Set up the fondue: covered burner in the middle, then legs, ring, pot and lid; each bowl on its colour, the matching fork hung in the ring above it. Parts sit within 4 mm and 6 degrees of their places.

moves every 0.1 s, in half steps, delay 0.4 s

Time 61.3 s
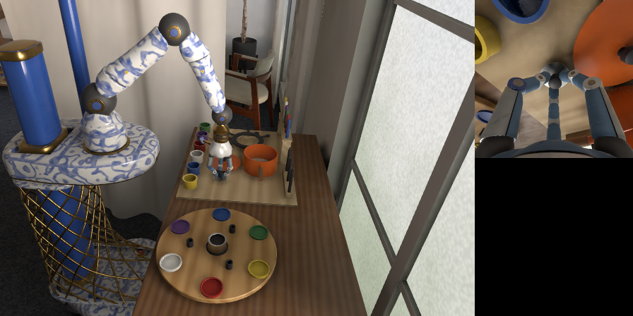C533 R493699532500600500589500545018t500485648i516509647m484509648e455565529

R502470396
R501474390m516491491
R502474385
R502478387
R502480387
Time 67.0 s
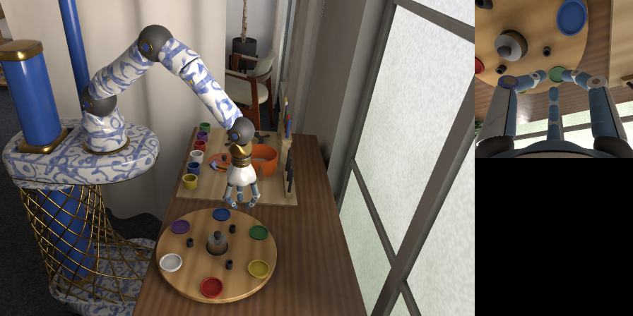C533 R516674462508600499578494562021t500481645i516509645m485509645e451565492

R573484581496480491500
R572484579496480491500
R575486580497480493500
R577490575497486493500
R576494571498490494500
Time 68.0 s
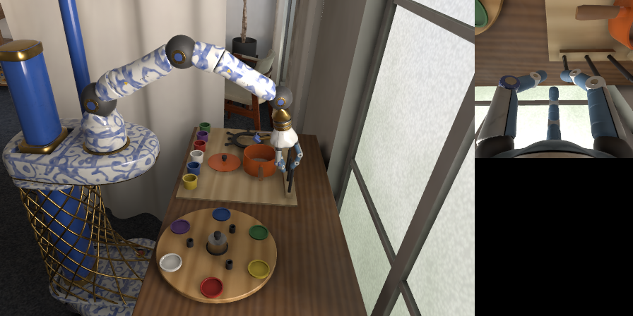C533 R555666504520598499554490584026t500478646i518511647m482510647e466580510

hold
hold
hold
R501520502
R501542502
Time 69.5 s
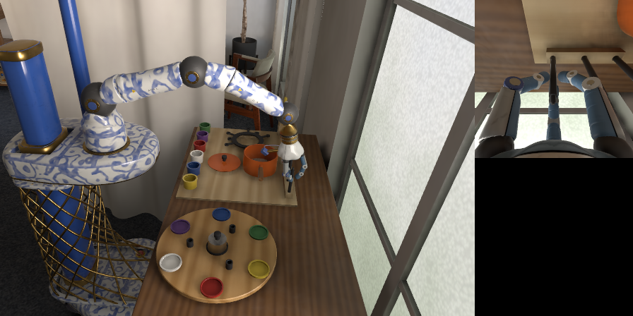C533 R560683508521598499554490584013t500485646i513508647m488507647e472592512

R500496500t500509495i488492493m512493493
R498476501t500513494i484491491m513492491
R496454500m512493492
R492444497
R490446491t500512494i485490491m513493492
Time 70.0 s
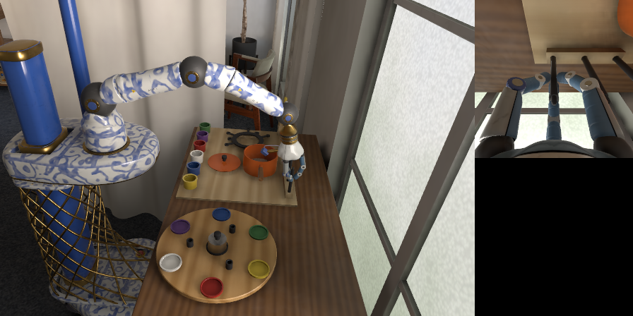C533 R560683508520598499554490584008t500486646i511507646m492504646e472592512

R479460470500502500500t500514493i483488489m515492490
R468474446501506502500t500515492i482487488m517491489
R456486427501512502500t500516491i481487487m518490488
R451492414501516504500
R446494408501518504500i481486487
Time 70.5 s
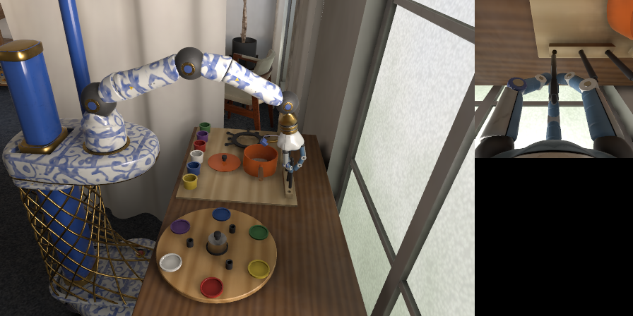C533 R557671505521598499554490583006t500487646i510507646m493504646e468583511

R445498406501518504500
R446498408501520504500
R447498409501520504500
R447500409501518504500
R446498408500518504500
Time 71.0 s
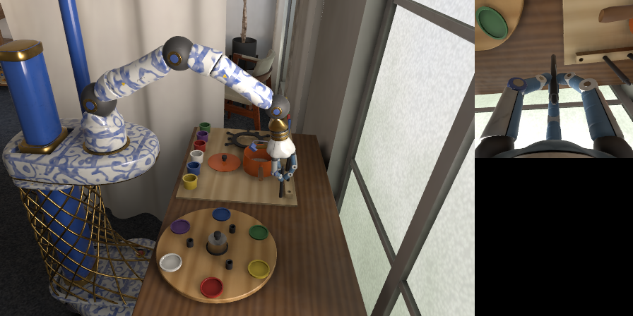C533 R545669483519598497565490575005t500488646i510507646m493504646e461574500

R446498408500520504500
R446498408499520503500
R448498409501518502500
R448498407501518502500
R447500409499518503500i482485486m517491488
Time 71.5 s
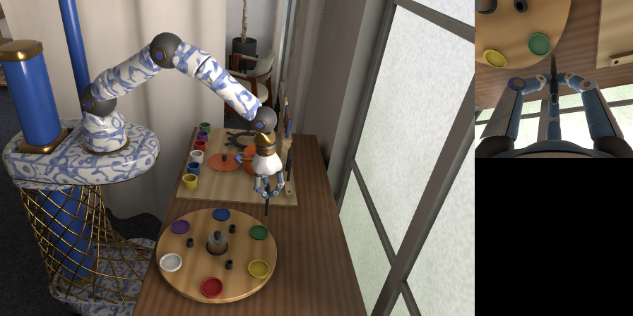C533 R530669459515599495578491562005t500488646i510507646m493504646e454570490

R447502409499516503500
R447504409499512503500
R449508415501508502500
R458508433
R470508452
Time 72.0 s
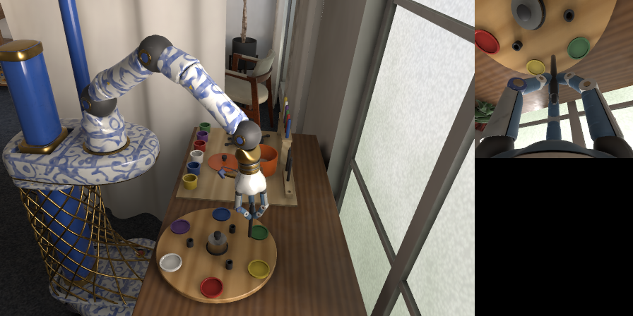C533 R517669434512599493587493549005t500488646i510506646m493504646e449570480

R483504474t501516491m516491489
R494502491
hold
hold
R498500501
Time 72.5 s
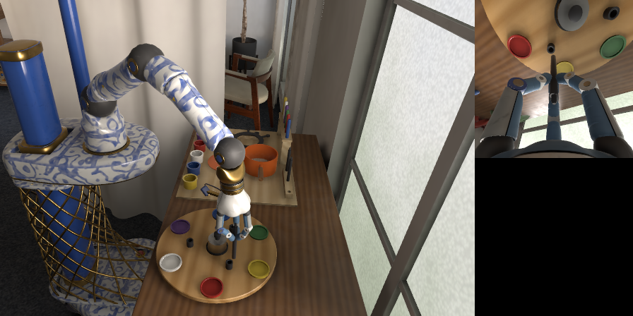C533 R507671418511599493589493546005t500488646i510506646m493504646e445573472

R495502504e503496507
R493506505
R493506505
R491508506t501516491i482484487
R491506506
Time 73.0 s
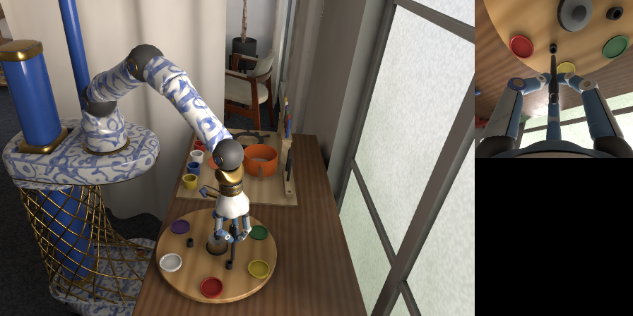C533 R506671419511599493589493546005t500488646i510506646m493504646e446573472

R493506505
R496508501
R498510501
R500510500t501516491i482484486m515492490
R500510500
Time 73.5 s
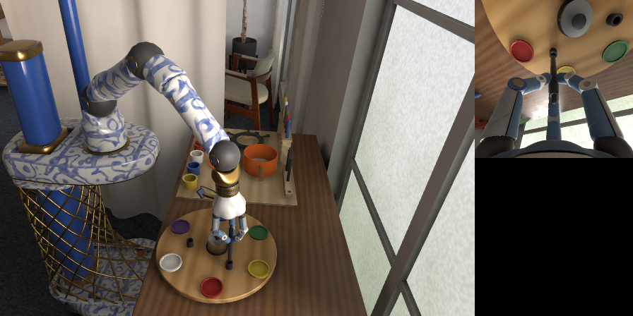C533 R505673420511599493589493546005t500488646i510506646m493504646e445572473

R500510500
R500510500
R500510500t501517491
R500510500
R500510500t501517491m514492491
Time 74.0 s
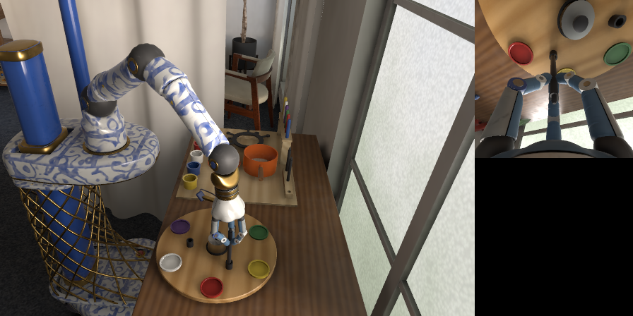C533 R504676420511599493589493546005t500487646i510506646m493504646e446573472

R500510500t501517490
R500510500
R500508500
hold
hold
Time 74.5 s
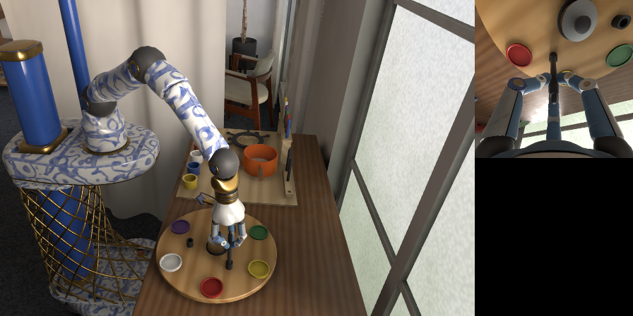C533 R505679420511599493589493546005t500487646i510506646m493504646e447575472

hold
Rt501510495i490491493m508496495
Rt500501500i499499500m501500500
Rt500499500i501500500m499500500
Rt500499500i501500500m499501500
Rt500498499i501501499m498501499
Rt500498499i502501499
Rt500498499m498501500
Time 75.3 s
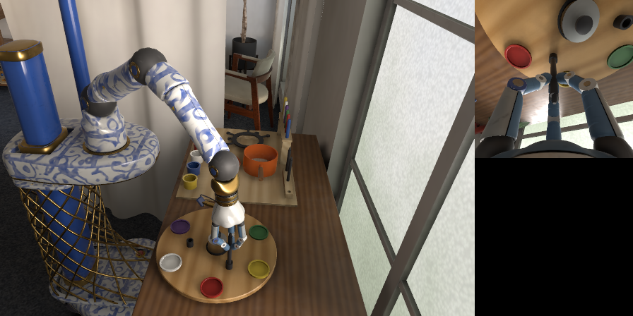C533 R505680420511599493589493546008t500486647i511507647m492504646e447575471

Rm498501500
R500488500t500495500i504502500m493504500
R500466500t500496501i505503501m492505501
R499444503i504502500
R501432504
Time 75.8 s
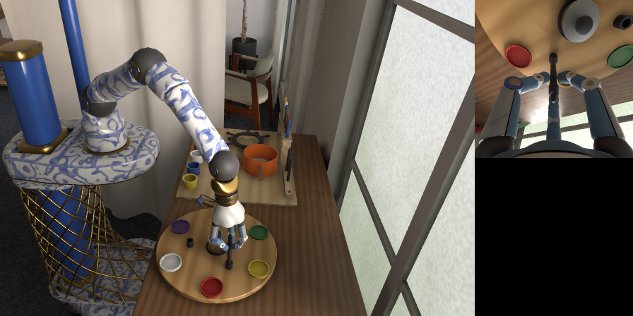C533 R505680420511599493589493546013t500483646i514508646m490505646e447575471

R506434515t500499500
R516442539500498500500
R527454567500494500500
R537470587500488500500
R547484595499484498500
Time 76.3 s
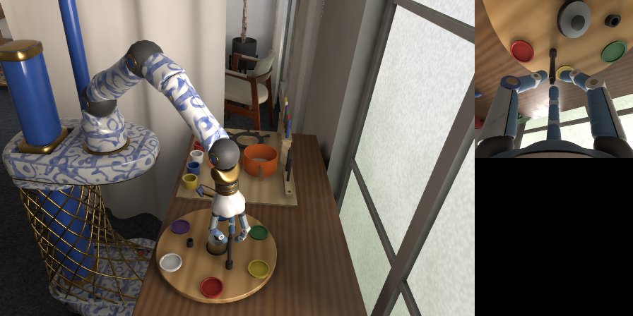C533 R505668420511599493589493546025t500479647i518510646m482510647e444569475

R551496600501484497500
R553502600501482497500
R554504597501482497500
R552504598499482498500
R553504600499482498500
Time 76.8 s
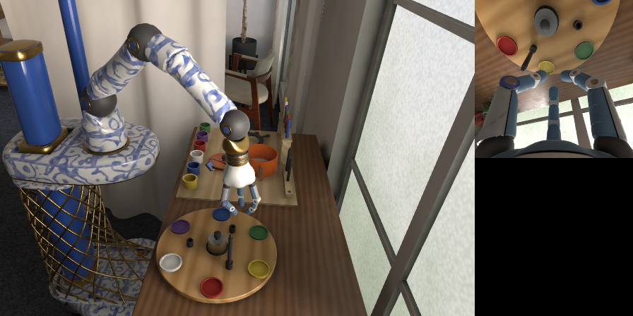C533 R514660440513599493584493553026t500479647i518511646m482510647e445562486

R552504598499484498500
R552506598501484497500
R552506598501482497500
R553504600500482496500
R552506598499484496500
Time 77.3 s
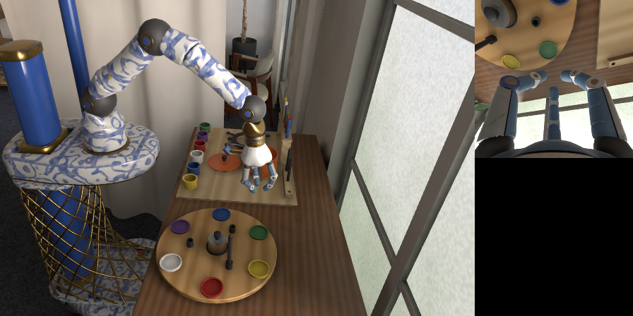C533 R528661467516599495574491566026t500479647i518511646m482510647e450563496

R552506598499484496500
R554506597499484496500
R554508597499484496500
R555510594499486498500
R557514594501490497500
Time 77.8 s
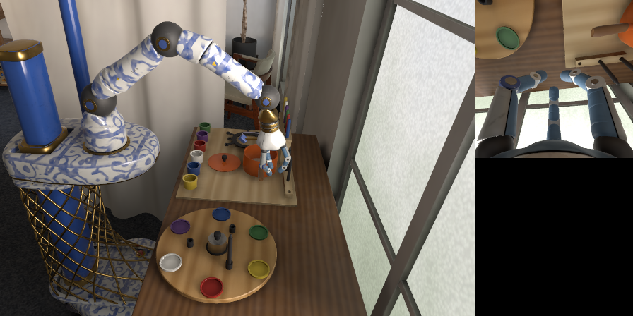C533 R541662493518598497563490577026t500478647i518511646m482510647e457568506

R552518582
R542518563
R529514540
R513508516
hold
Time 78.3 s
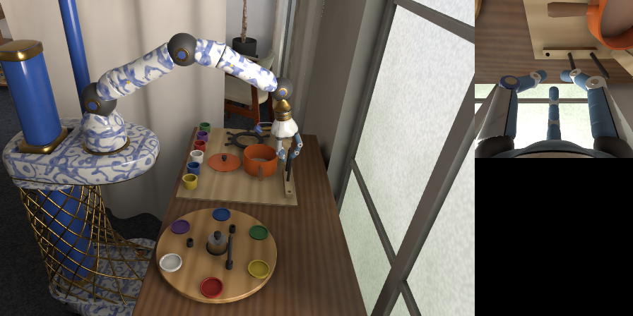C533 R556665518520598499554490584026t500478647i518511646m482510647e467580517

hold
R500498500
R500508500
R503526501
R503544501
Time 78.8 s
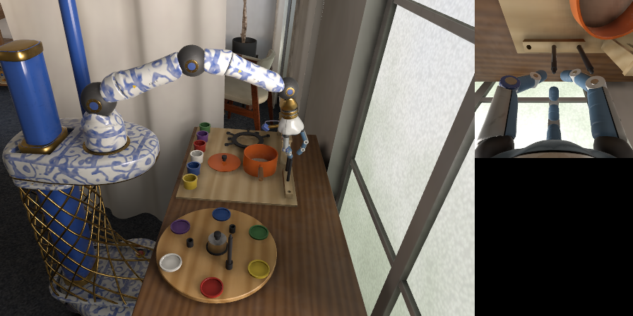C533 R561668525521598499554489584026t500478647i518511646m482510647e469585520

R500554500
R500554500t500505500i496498500m504497500
R500546500
R500534500t500505500i496498500m505497500
Rt500505500i496498500m505498500
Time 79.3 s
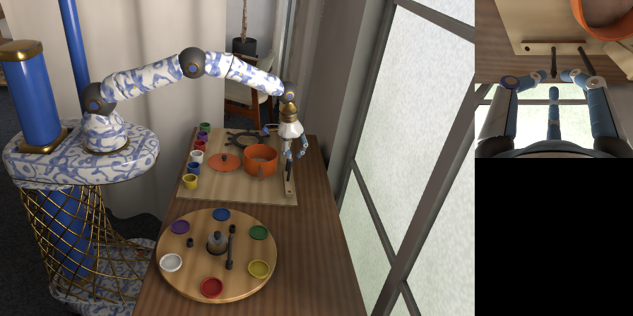C533 R561674525521598499554489584026t500478647i518511646m482510647e471589520

R500504500t500505500i496498500m505498500
Rt500505500i496497500m505497500
Rt500505500i496497500m505497500
Rt500499500i501500500m505497500
Rt500504498i496497497m504497497
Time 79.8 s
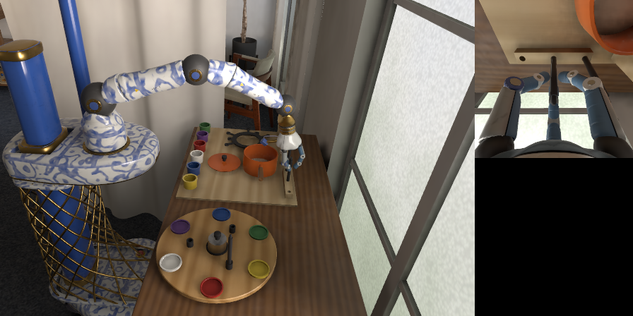C533 R561683525521598499554489584014t500485647i513508646m487507647e472593520

Rt500510494i488492492m511493492
Rt500516492i481489488m516491488
Rt500512494i484491491m513493492
hold
hold
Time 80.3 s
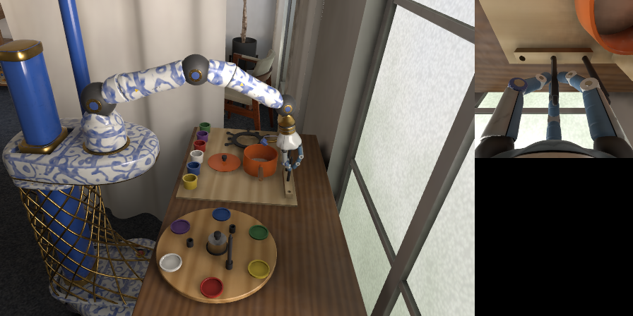C533 R561683525521598499554489584008t500487647i512507647m492505647e472593520

R497474499i485490491
R496450500
R492440497
R486448491t500512494i485489490m513493491
R469462471498502501500t500513493i483488489m515492490
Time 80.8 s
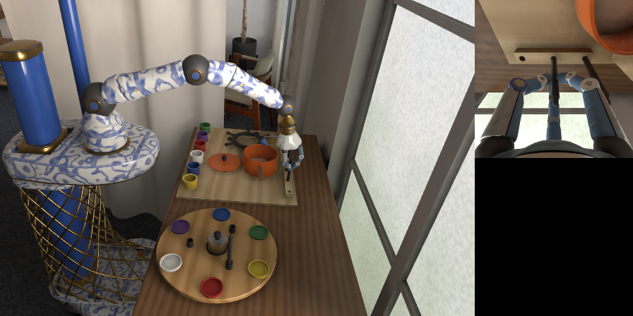C533 R561683525521598499554489584006t500489646i511508646m492504646e472591520

R450476449501506502500t500515492i481487487m517491488
R434486432501510504500t500516491i480486486m517491488
R425492425501514504500e458436471
R422496423501516504500e458442476
R419498422501516504500
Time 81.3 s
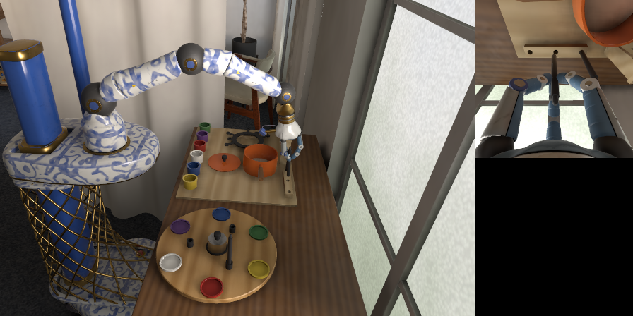C533 R556670521521598498555490583006t500489646i511507646m493504646e466579517

R421498420501518504500
R422498419500518504500
R423498421500516504500
R421500422501516504500
R421498422501518504500
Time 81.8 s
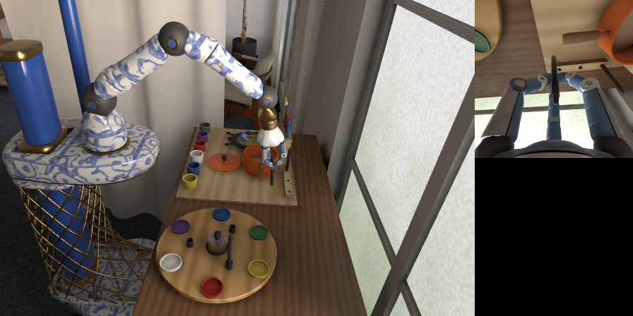C533 R536669501519598498565489575005t500489646i511507646m493504645e455564509

R424498423500516504500
R424498423500516504500
R423498421501518504500
R423498421501518504500t501516491m516492489
R423498421499516503500
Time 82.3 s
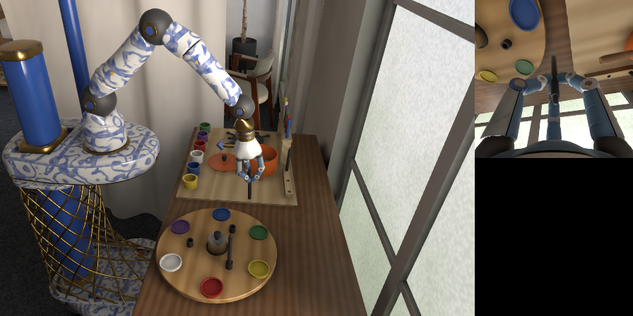C533 R516669480516599495576490564005t500489646i511507646m493504645e444556501

R424498423499516503500
R423500421499514503500
R426504422501510502500
R431506424501506502500
R444508436
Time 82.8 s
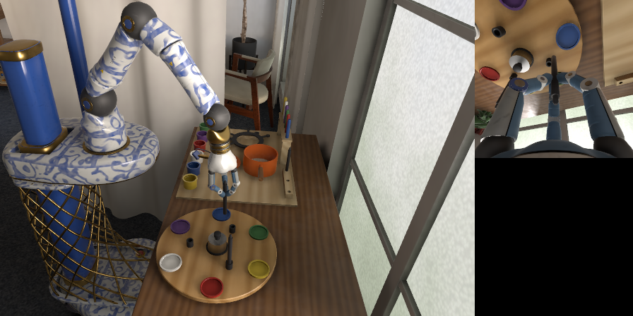C533 R496669459513599493585492552005t500489646i512507646m493504645e435551493

R461508455
R478506477t501516491i480485486m516492490
R493502492t501516491
Rt501516491
Rt501516491
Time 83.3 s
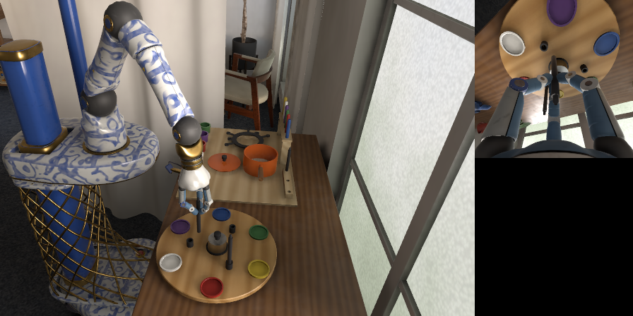C533 R478670440512599493589493546005t500489646i512507646m493504645e429552484

R500500500t501516491
R496502501t501516491
R493504503t501516491
R491506504503500501500t501516491
R493508503t501516491m515492490
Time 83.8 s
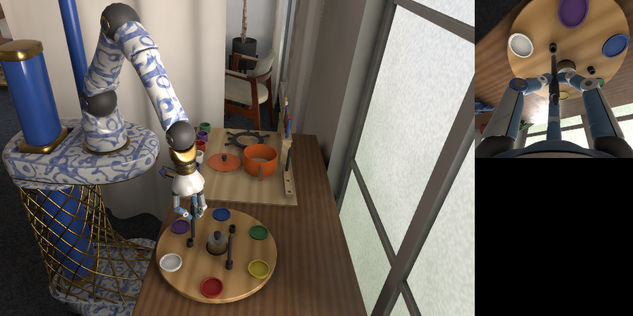C533 R477671438512599493589493546005t500489646i512507646m493504646e428552484

R493508503t502516491
R493506503t502516491
R494506500t502516491
R497510499t502516491m515492491
R500510500t502516491
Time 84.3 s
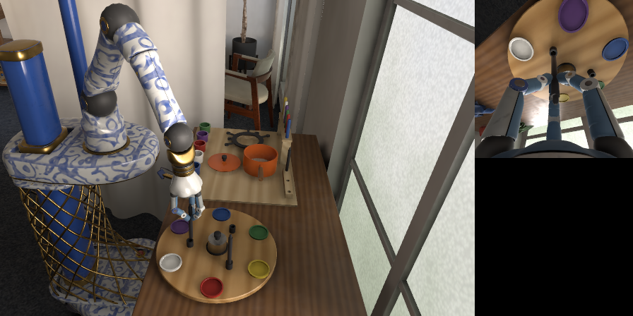C533 R475673439511599494589493546005t500489646i512507646m493504646e428552483

R500510500t502516491
R498510501t502516491
R498510501t502516491
R500510500t502516491
R500510500t502516491m514493491
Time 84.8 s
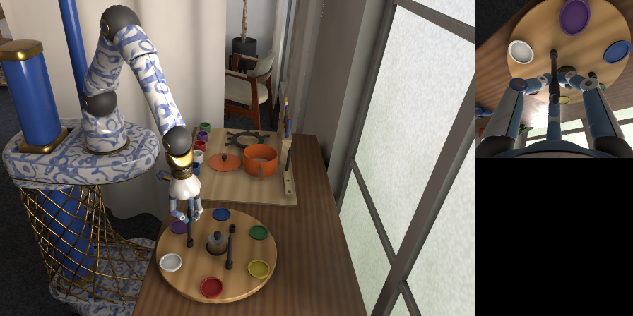C533 R474675439511599494589493546005t500489646i512507646m493504646e429553482

R500510500t502516491
R500510500t502516491
R500510500t502516491
R500510500t502516490
Rt502516490
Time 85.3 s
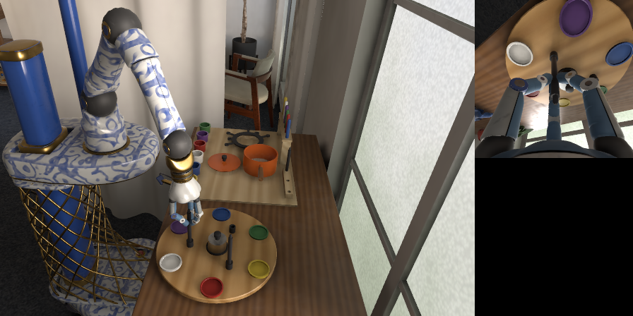C533 R474678439511599494589493546005t500489646i512507646m493504646e430554481

Rt502516491
Rt502516491
Rt502516491
Rt502513493i484488489m511494493
Rt501505498i493495497m504498498
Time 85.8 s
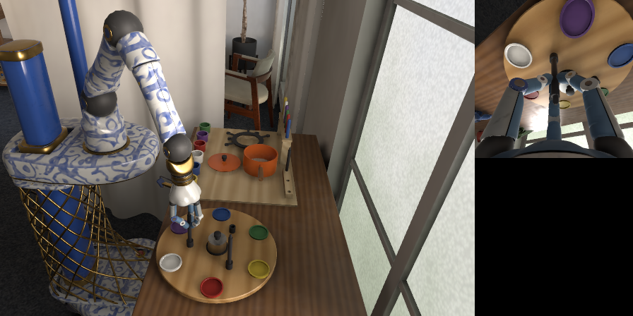C533 R474680439511599494589493546006t500489646i512507646m493504646e431555480

Rt500499500i501500500m499500500
Ri501501500m499501500
Rt500499499i501501499m499501499
Rt500498499i501501499m498501499
Rt500497500i502501500m498501500
Rt500498500
R500498500t500498500i502501500m495503500
R500478500t500494500i504502500m492504500
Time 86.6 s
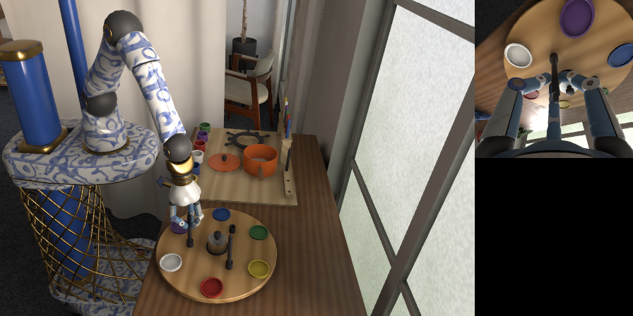C533 R474680439511599494589493546011t500487646i514509646m491506646e431555480

R500452500i503501500m492504501
R501434504
R505432507t500498501
R521436526
R539446549502498499500
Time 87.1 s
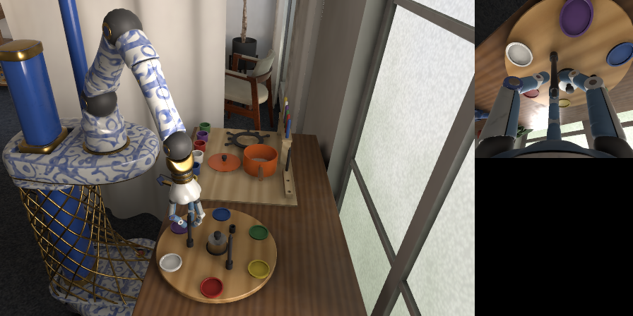C533 R474675439511599494589493546023t500481646i517511646m484509646e429553482

R556462570502492499500
R565478582500488500500
R572490588499486498500
R574498589501484497500
R574504587501484497500
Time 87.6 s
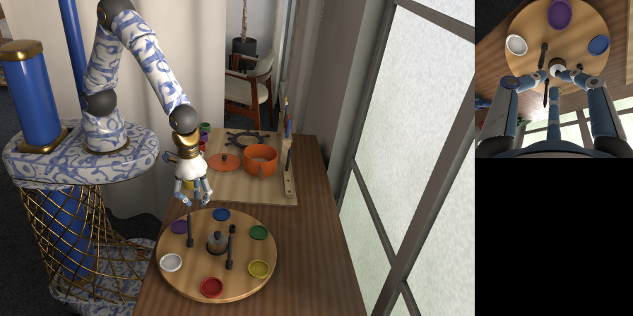C533 R481660449512599495588492548026t500478647i518510647m482510647e425547492

R573508585499484498500
R574508589499484496500
R574506587499484496500
R574506587500484496500
R574506587500484496500
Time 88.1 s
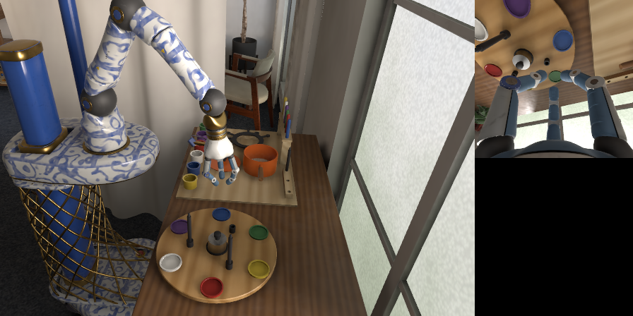C533 R500660472513599496580492559026t500478647i518510647m482510647e433548499

R574506587499484496500
R574508587499484496500
R574508587499484496500
R574508587499484496500
R574508587499484496500
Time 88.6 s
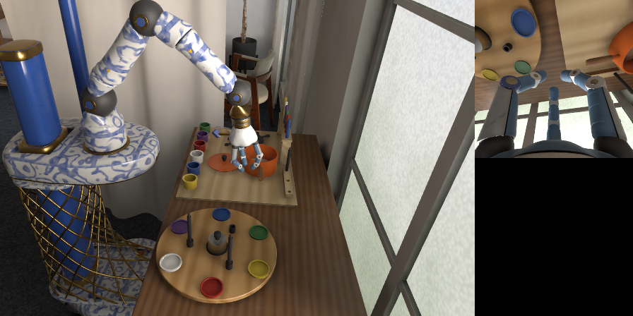C533 R520662495516599497571491570026t500478647i518510647m482510647e443554506

R574508587500484496500
R574508587500486496500
R573508585499488496500
R575510584499492496500
R575512580
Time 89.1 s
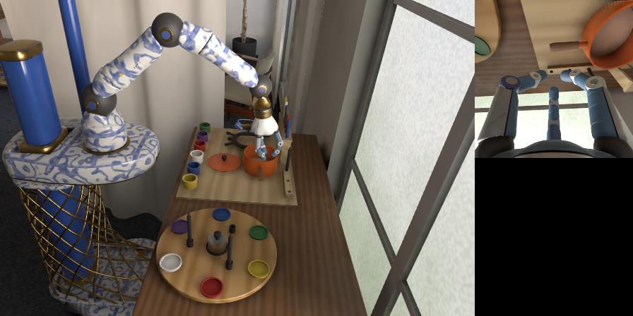C533 R539664518519598498559490580026t500478647i518510647m482511647e456564515

R562512564501498497500
R549512547
R527508526
hold
hold
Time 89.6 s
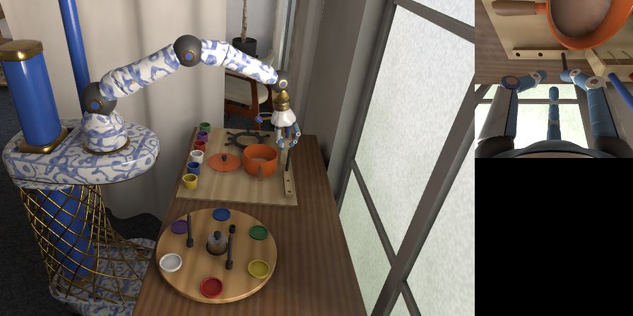C533 R558667539520598499554490584026t500479647i518510647m482511647e468583526

hold
R503520501
R504540500
R504552500
R502552499t500504500i498499500m503499500
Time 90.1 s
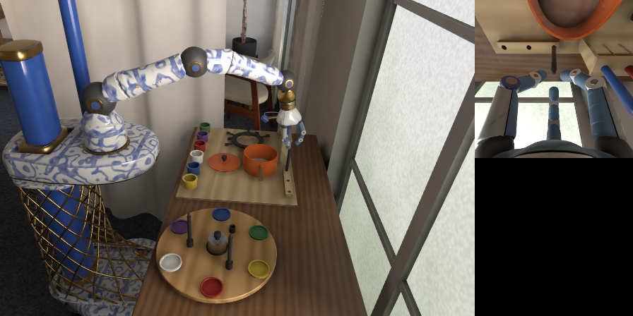C533 R561668542521598499554489584026t500479647i518510647m482511647e470589528

R500550500t500506500i496498500m505497500
R500542500t500506500
R500524500t500506500i496497500m505497500
Rt500506500i496497500m505497500
Rt500506500i496497500m505497500
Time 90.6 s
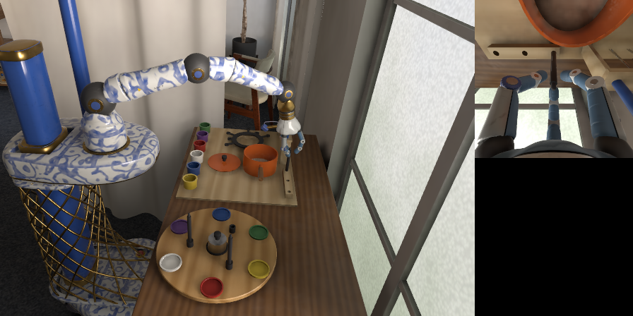C533 R562680543521598499554489584022t500482647i517510647m484510647e472595529

Rt500501500i499500500m505497500
Rt500500499i500500499m505497499
Rm505497500
Rt500505498i495497498m504498498
Rt500511495i487492494m509495494
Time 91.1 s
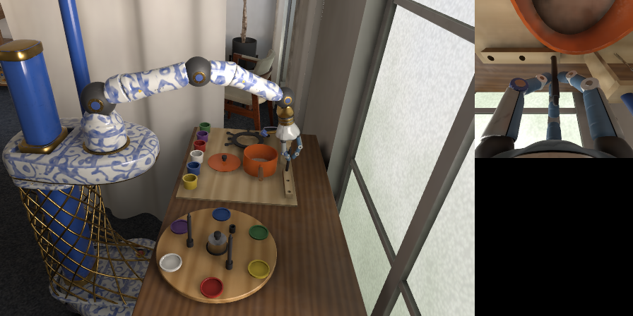C533 R562683543521598499554489584010t500488648i513508648m490506647e473597529

Rt500514493i483490490m513493490
Rt500513494i484490491
Rt500512494
Ri485489491m512493492
hold
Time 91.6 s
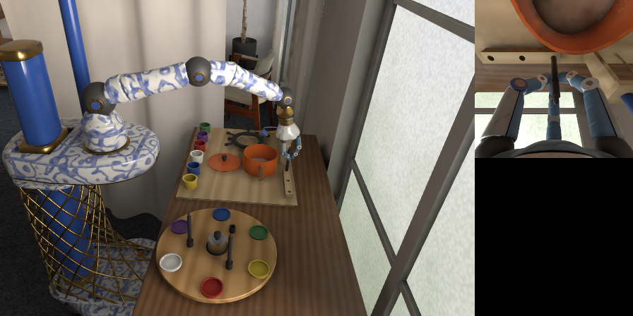C533 R562683543521598499554489584006t500489646i512508647m494504646e473597529

R500494500
R498474501
R496452500
R491442495
R487446484t500512494i484488490m513493491
R473460459501504502500t500514493i483486489m515492490
R459476435501508502500t500515492i481485487m517491489
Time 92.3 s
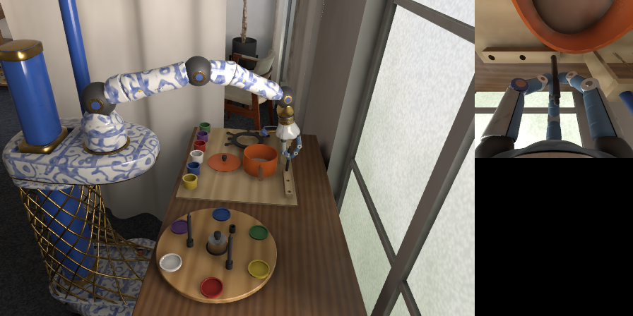C533 R562680543521598499554489584005t500490646i512508647m494504646e472594529

R448488413501512502500t500516491i480485486m518491488
R442494405500516504500m517491488
R441496401500518506500
R441498401501518504500
R441498401501518504500e469462465
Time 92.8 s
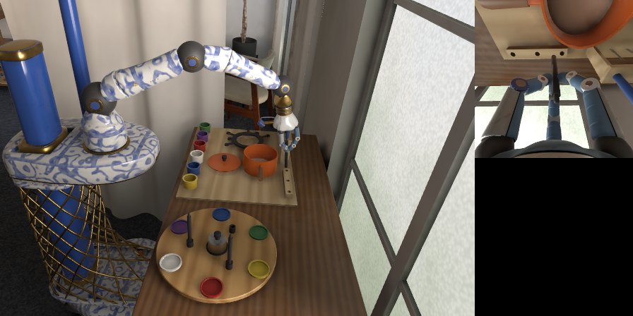C533 R555670533521598499557489582005t500490646i512508647m495503646e466578521

R441498401500518504500t501514493i483486489m514493491
R442498403500518504500t501515492i481485487m516492489
R443498400500518504500t501516491i479484485m517491488
R441498401501516504500t501516491
R441498401501516504500t501516491i480485486
